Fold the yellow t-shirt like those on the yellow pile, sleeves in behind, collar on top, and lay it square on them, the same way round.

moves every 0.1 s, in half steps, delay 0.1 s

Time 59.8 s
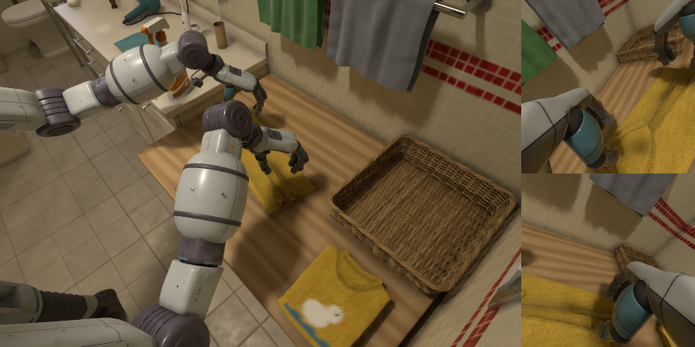C553 R499670384501600500599499516051t521523653i530594655m505594655e445651272 L473668444503600501400503493046t521475653i530409654m506409655e338637416

R498530504500514498500t500495500i500504500m500504500 L480530490498522498500t500504500i500496500m500496500
R498532504500512500500t500499500i500501500m500501500 L482532490498518500500t500501500i500499500m500499500
R498532504500510500500t500496500i500504500m500504500 L484532490500516500500t501504500i500496500m500496500
R498532504500508500500t500499500i500501500m500501500 L486530492500514500500t501501500i500499500m500499500
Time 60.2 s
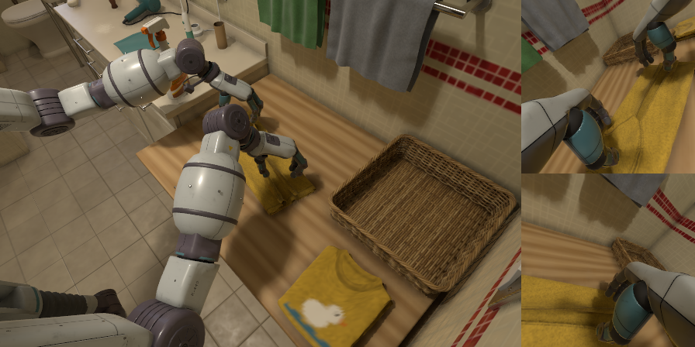C553 R498676385501600500600499507057t521520653i530597655m505597655e442652274 L470674442504600500400504507052t521478653i530406654m506406655e334638417

R498530502500508498500t500496500i500504500m500504500 L488532494500514498500t500504500i500496500m500496500
R500528500500508498500t500499500i500501500m500501500 L488532494498512498500t500501500i500499500m500499500
R500524500t500496500i500504500m500504500 L490530494498510500500t500504500i500496500m500496500
R498522500500504500500t500493500i500506500m500506500 L492522496500508500500t500506500i500494500m500494500
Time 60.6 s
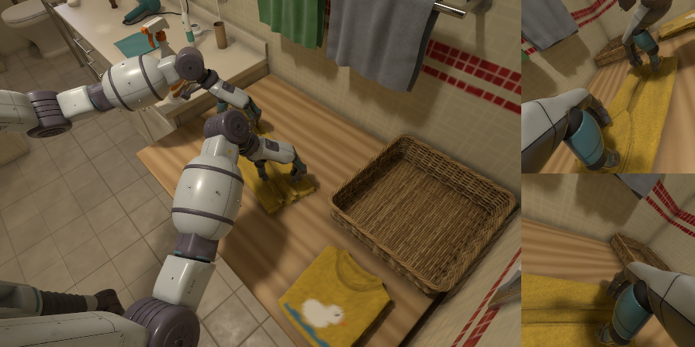C553 R498682385502600500600498502062t521517653i530600655m505600655e440653275 L467681440504600499401505515057t521481653i530403654m506403655e332638416

R498512500t500490500i500510500m500509500 L498512498t500510500i500490500m500491500
R500506500500502500500t500489500i500511500m500511500 L498506500t500511500i500489500m500490500
Rt500488500i500511500m500511500 Lt500512500i500489500m500489500
Rt501489500i500510500m501511500 Lt500512500i500489500m500489500
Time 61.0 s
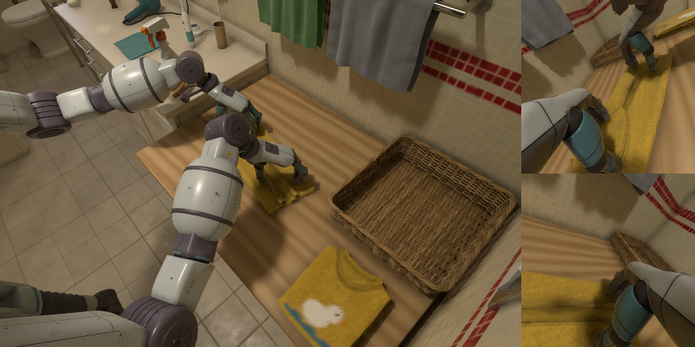C553 R498684385502600500600498500087t521505653i530612655m505612655e439653276 L467682440505600500402505517081t521493654i530391655m506391655e332639416

Lt500512500i500489500m500489500
hold
R500502500t500499500m500501500 L502502500
R500504500
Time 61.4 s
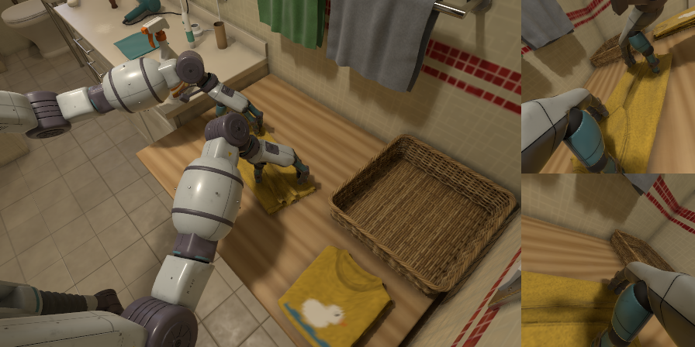C553 R498684385502600500600498500101t522497653i530618655m506619655e439653276 L467683440505600500402505517104t521505654i530380655m506380655e332639416

R500506500 L500504500
R500506500 L500504500
L500506500
R500504500
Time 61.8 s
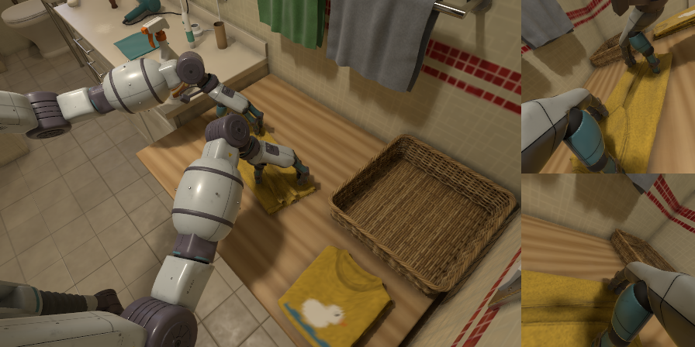C553 R498685385502600500600498500101t521497653i530618655m506619655e439654275 L467683440505600500402505517104t521505654i530380655m506380655e332639415

R500506500 L500504500t500498500i500502500m500501499
L500504500t500494501i500504501m500502500
R500506500 L500506498t500492501i500506501m500503500
R500504502 L500504498t500494501
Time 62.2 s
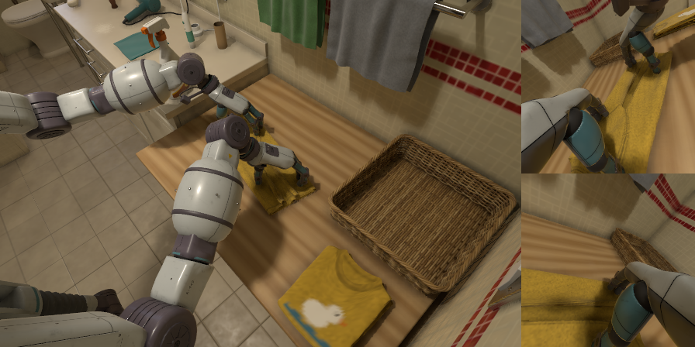C553 R498686385502600500600498500101t521497653i530618655m506619655e438654275 L467684440505600500402505517097t521500654i530383655m506382654e332639415

R500506500 L500504500t500499500i500501500
R500504500 L500504500
R500504500 L500506500t500503499i500498499
R500504500 L500506500t500503499
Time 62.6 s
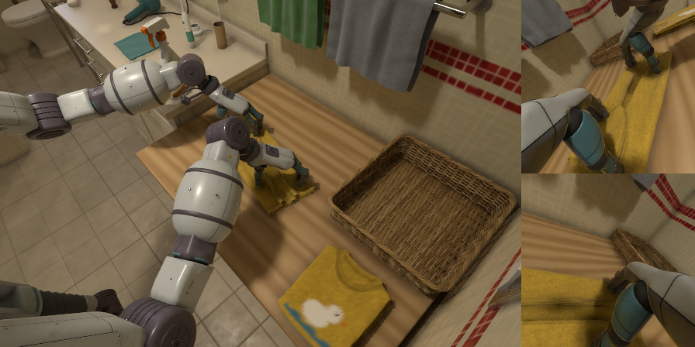C553 R498687385502600500600498500101t521497653i530618655m506619655e438654275 L467685440505600500402505517095t521499654i530385655m506383655e332639415

R500506500 L500506500
hold
R500504500 Lm500501500
Li500501500
Rt500499500
Rm500501499
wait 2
R500502500500500500500
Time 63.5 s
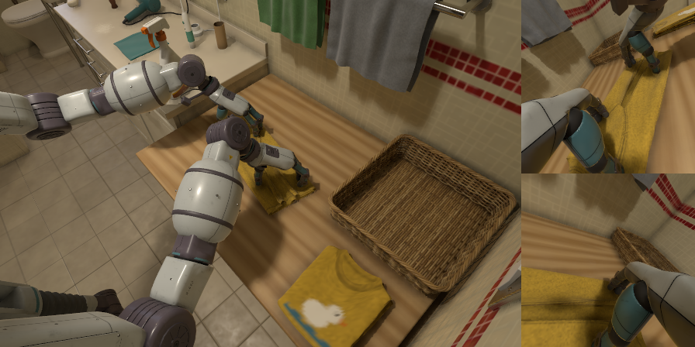C553 R498687385501600500600499500102t521497653i530619655m506620654e438654275 L467685440504600500402504517096t521500654i530384655m506384655e332639415

R502504500500500502500m499500500 L500504502498500502500
R502504500500500504500 L502502502498500504500
R502502500500500504500i499501500m499500501 L502502500500500504500
Rm500500501
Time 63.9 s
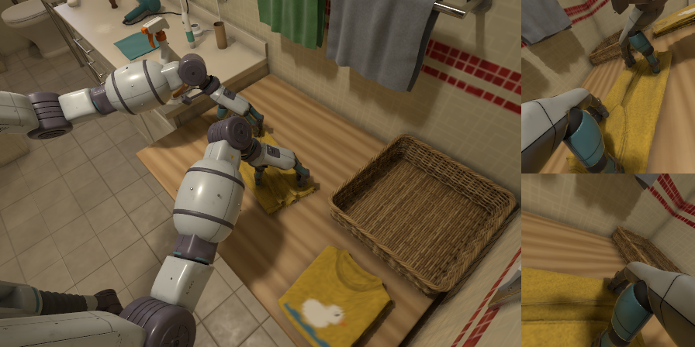C553 R498687385499600500600501500102t521496653i530619655m505620654e438654276 L467685440502600499401502517096t521501653i530385655m506384654e333639415

R502504500 L498504498
R504504500500496500500 L496504498500498500500
R506504502500494502500 L494504496500494500500
R508506502500492502500 L492504494500492502500
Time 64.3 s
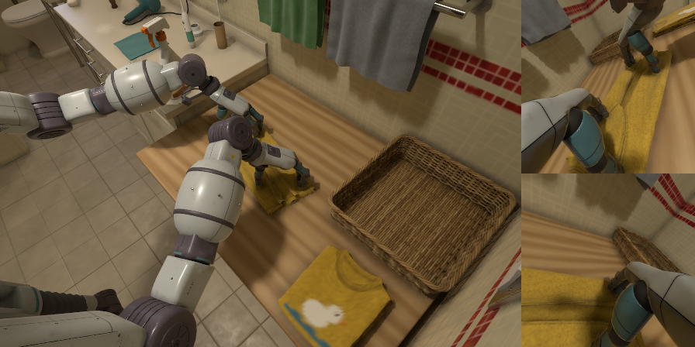C553 R499687385499600500600501503103t521496653i529620655m505619654e439654275 L466686440503600500401503515096t521501653i530384655m506384654e332639415

R510504504500490502500 L490504492500490502500
R510504504500488500500t500501501 L488504490498488502500
R512506504500486502500 L486506488500486500500
R514506504500486502500i501499500 L486506486500484500500
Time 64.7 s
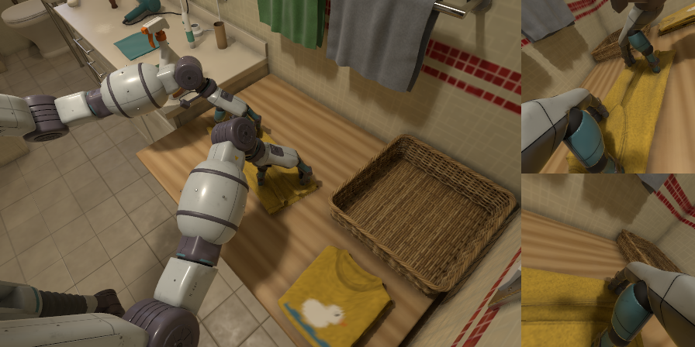C553 R501687386500600499599501510103t521496654i529620655m505619654e441653274 L464686438502600500400502508097t521501653i530384655m506383654e329641414

R516504506500484502500t500501500m501500500 L484506484500484502500
R514506506500484502500t500506501i500496501m501498500 L484504484500484502500
R514506508500484502500t500511501i500493501m501496500 L484504484500484502500
R514504508500484502500t500513501i500492501m500495500 L484506484500484502500
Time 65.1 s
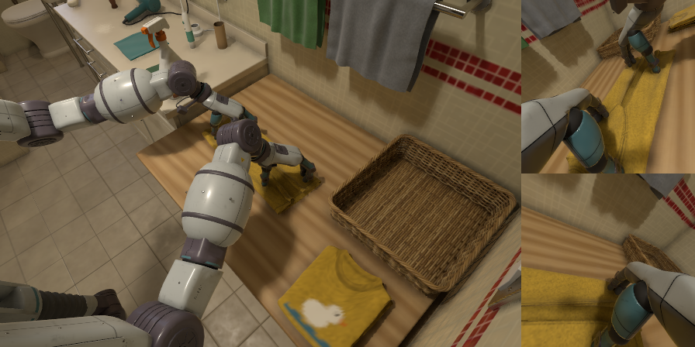C553 R503687387499600499598501521097t522499654i530616655m506617654e443652273 L461686434503600500400503496097t521501653i530384655m506383654e324644411

R512506508502484502500t500509500 L486506486500484502500
R512506508502484502500t500504500i500498500 L488506486500486502500
R510506506500486500500t499500499m500499500 L490506488498488502500
R508504506500488500500t499499499 L490506488498490502500
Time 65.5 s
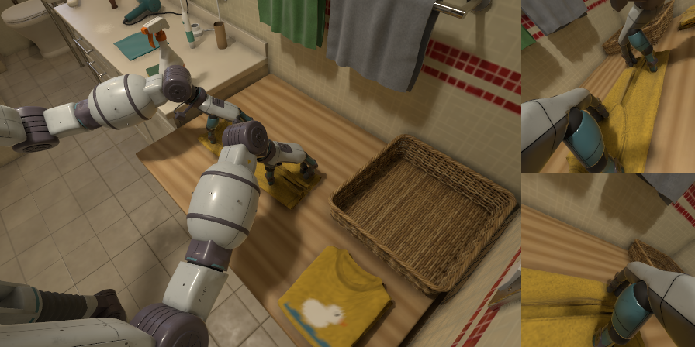C553 R505687389499600499595501531085t522506654i529611656m506613654e446650271 L459686432502600500401502487097t521501653i530384655m506383654e321646408

R506504504t499498499i500501499 L494506492500492502500
R506506502500496502500i500500499m500499500 L496504494500494502500
hold
R502504502t500501500m500498501
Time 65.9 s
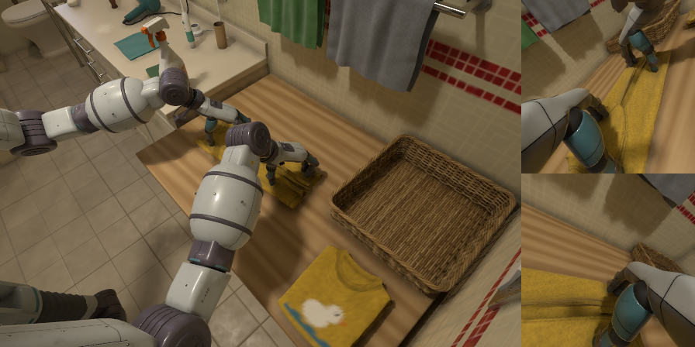C553 R506687389499600499594501534087t522504653i529611655m506611654e447650271 L458685430502600500402502482097t521501653i530384655m506383654e320647406

R500504502500498500500
hold
L498506500
R500504500500500502500i500499500
Ri501500500
Rt499497500i500503500m500503500 L498506500500500500500
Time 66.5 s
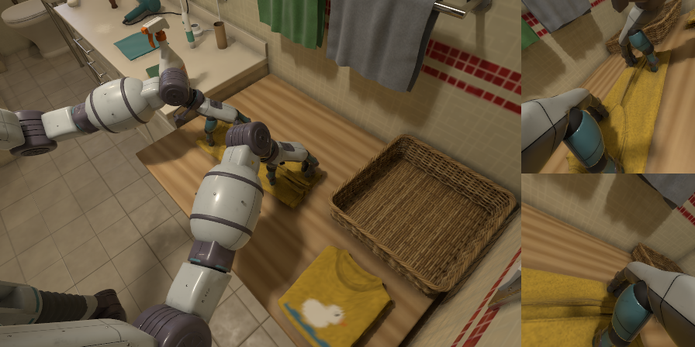C553 R506687389499600499594501534086t522504653i529611655m506610655e447650271 L458686430502600500402502482097t521501653i530384655m506383654e320647406

R498506500502498500500t499492500i500509500m500509500 L496506498
Rt500489500i500511500m500513500
Rt500491500i500510500m500512500
R504504502500496500500t500493500i500507500m500509500 L498506496500496502500
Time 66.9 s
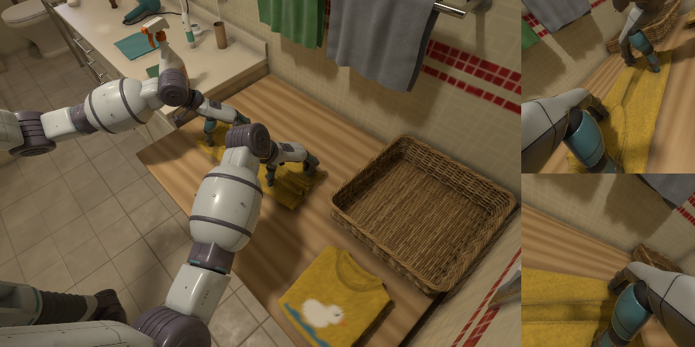C553 R506687389500600500594500535107t521494654i530622655m505621655e447650270 L458686430503600500402503482097t521501653i530384655m506383654e319647406

R506504504500494500500m501506500 L494506492500494502500
R506504504500492500500i500501500 L492506488500490502500
R506504506500490500500t500503501i500497501m500499500 L490506488500490500500
R506504506500488500500t500510502i500493501m500495500 L490506488500488500500
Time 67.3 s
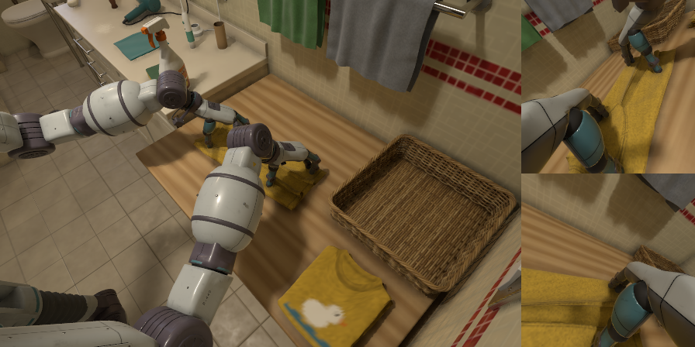C553 R507687390500600500592499540113t521491653i530625655m506625655e448650270 L457686428503600501403503477097t521501653i530384655m506383654e318649404

R508504508500488502500t500518503i500489502m500492500 L490506488500488502500
R508504508500486502500t500520503i500488502m500493500 L490506484500488502500
R510504510500486500500t500514501i500492501 L492506484500486502500
R508506508500486500500t500504500i500498500 L490506482498484502500
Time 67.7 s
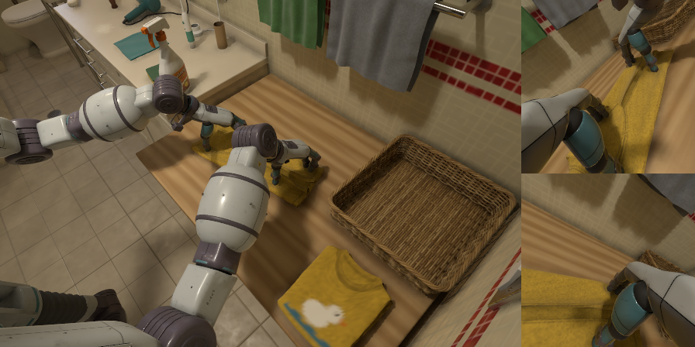C553 R508687392500600500588500548087t522507656i529613657m506617654e450648270 L455686426503600501405503469097t521501653i530384655m506383654e317651401

R508506510500484500500t500498499i500502499m500501500 L490506482498484502500
R508506512500484500500t500495499i500504499 L490506482500484502500
R508506514500484500500t499495499i500504499 L490506480500484502500
R508504514500482500500t499496499 L490506478500484502500
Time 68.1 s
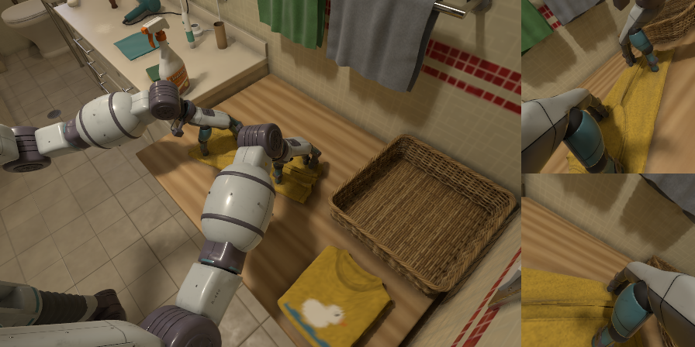C553 R510687394500600500582501557094t522502655i529615656m506617654e452646270 L453686422503600501409503458097t521501653i530384655m506383654e316654396

R508504514500482500500t500497499i500503499m500501500 L490506476500482502500
R506504514502482500500t500498499 L490506476500482502500
R506504514502482500500 L490506476500482502500
R506504514500480500500 L490506476500480502500
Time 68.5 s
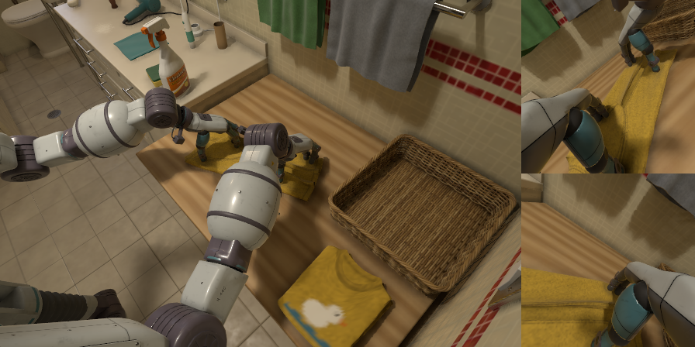C553 R511687397500600500575500567099t522498653i529618655m506617654e455644270 L451686417503600502415503448097t521501653i530384655m506383654e315658389

R506502516500480500500 L492506476500480502500
R504504516500480500500 L492506474498480502500
R504504516500482502500 L492506474500480502500
R502502518500482502500 L494506474500480502500
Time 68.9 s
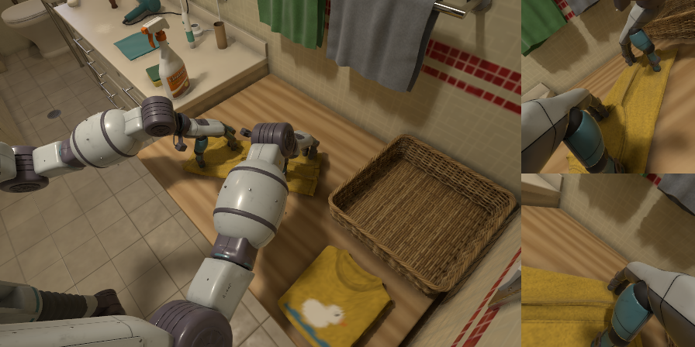C553 R511687400500600500565500576100t522497653i529618655m506617654e458641271 L449686413502600502423503437097t521501653i530384655m506383654e316661382

R502502518502480502500 L494506474500480502500
R500504518502480500500 L494506474498480502500
R500504518500480500500 L494506474500480502500
R498502518500482500500 L496506474500482502500
